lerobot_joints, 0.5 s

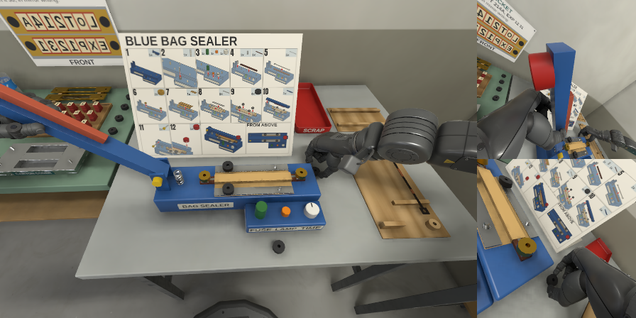R joints 125 68 -124 124 -110 43 -144, 472 -235 20, 0 0 -100, 88 48 0, 11, tips 15 28 124, 16 65 125, 6 43 74, -10 40 65, -21 39 59. L joints 97 97 -83 117 164 -36 11, 432 269 243, -3 -98 -17, -100 3 0, 16, tips 15 -24 124, 15 -66 126, 6 -45 62, -10 -43 55, -22 -41 51. Torso joints 171. Base. Head -4 40. Camera 166 -5 446, 63 -5 -77, -7 -100 1
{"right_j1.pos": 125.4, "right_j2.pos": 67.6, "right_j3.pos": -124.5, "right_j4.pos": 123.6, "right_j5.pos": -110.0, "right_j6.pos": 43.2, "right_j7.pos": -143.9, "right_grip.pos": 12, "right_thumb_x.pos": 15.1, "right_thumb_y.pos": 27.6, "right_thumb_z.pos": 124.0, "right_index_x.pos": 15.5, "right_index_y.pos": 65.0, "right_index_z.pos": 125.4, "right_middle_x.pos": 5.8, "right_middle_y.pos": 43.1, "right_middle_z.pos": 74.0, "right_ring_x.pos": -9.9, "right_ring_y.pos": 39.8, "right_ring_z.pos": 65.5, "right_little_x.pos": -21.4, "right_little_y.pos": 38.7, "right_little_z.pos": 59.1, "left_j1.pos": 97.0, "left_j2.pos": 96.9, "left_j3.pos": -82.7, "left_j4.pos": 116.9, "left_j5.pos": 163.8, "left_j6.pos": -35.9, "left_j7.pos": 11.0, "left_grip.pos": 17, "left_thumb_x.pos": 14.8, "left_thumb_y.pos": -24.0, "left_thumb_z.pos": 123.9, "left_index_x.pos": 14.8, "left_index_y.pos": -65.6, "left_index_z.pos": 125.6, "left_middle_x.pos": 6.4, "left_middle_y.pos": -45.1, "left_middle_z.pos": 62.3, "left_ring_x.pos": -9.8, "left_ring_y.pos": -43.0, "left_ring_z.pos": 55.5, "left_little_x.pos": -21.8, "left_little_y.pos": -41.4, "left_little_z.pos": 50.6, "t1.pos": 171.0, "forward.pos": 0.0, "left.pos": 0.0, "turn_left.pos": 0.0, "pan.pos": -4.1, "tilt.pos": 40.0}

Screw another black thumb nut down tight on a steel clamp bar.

{"right_j1.pos": 130.5, "right_j2.pos": 67.8, "right_j3.pos": -122.1, "right_j4.pos": 123.5, "right_j5.pos": -101.5, "right_j6.pos": 47.5, "right_j7.pos": -148.9, "right_grip.pos": 0, "right_thumb_x.pos": 16.1, "right_thumb_y.pos": 39.0, "right_thumb_z.pos": 121.3, "right_index_x.pos": 16.5, "right_index_y.pos": 53.2, "right_index_z.pos": 121.9, "right_middle_x.pos": 6.3, "right_middle_y.pos": 43.1, "right_middle_z.pos": 71.5, "right_ring_x.pos": -9.9, "right_ring_y.pos": 40.3, "right_ring_z.pos": 63.0, "right_little_x.pos": -20.9, "right_little_y.pos": 39.2, "right_little_z.pos": 56.6, "left_j1.pos": 97.0, "left_j2.pos": 96.9, "left_j3.pos": -82.6, "left_j4.pos": 116.9, "left_j5.pos": 163.8, "left_j6.pos": -36.0, "left_j7.pos": 11.1, "left_grip.pos": 1, "left_thumb_x.pos": 17.8, "left_thumb_y.pos": -38.8, "left_thumb_z.pos": 120.8, "left_index_x.pos": 16.8, "left_index_y.pos": -50.8, "left_index_z.pos": 121.6, "left_middle_x.pos": 6.4, "left_middle_y.pos": -45.2, "left_middle_z.pos": 62.3, "left_ring_x.pos": -9.9, "left_ring_y.pos": -43.2, "left_ring_z.pos": 55.1, "left_little_x.pos": -21.4, "left_little_y.pos": -41.4, "left_little_z.pos": 50.6, "t1.pos": 170.9, "forward.pos": 0.1, "left.pos": -0.1, "turn_left.pos": 0.0, "pan.pos": -4.0, "tilt.pos": 40.0}
